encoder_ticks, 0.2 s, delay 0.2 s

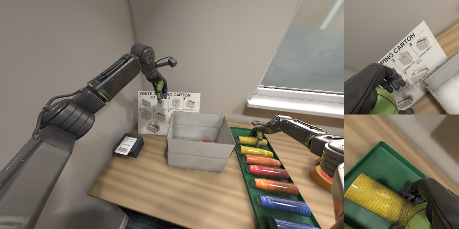R joints 75 57 -100 41 102 -47 -2, 539 -574 27, -24 7 -97, 93 -25 -25, 52, tips 15 14 124, 21 81 125, 4 80 125, -13 80 121, -27 81 109. L joints 94 7 -64 56 69 -86 27, 614 -1 329, -18 -3 -98, -93 34 16, 46, tips 15 -16 124, 21 -77 125, 4 -77 125, -13 -78 122, -27 -80 109. Torso joints 416. Base. Head -5 38. Camera 110 -9 618, 79 -6 -61, -8 -100 0
2906,2694,913,2517,3214,1515,2023,52,15,14,124,21,81,125,4,80,125,-13,80,121,-27,81,109,3113,2132,1320,2688,2838,1065,2359,46,15,-16,124,21,-77,125,4,-77,125,-13,-78,122,-27,-80,109,416,0,0,2048,1995,2478

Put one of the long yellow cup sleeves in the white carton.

2904,2693,912,2516,3214,1513,2022,46,15,14,124,21,73,125,5,77,125,-12,77,121,-27,73,109,3113,2132,1320,2688,2838,1065,2359,46,15,-16,124,21,-78,126,4,-77,126,-13,-78,122,-27,-80,109,416,0,0,2048,1994,2478
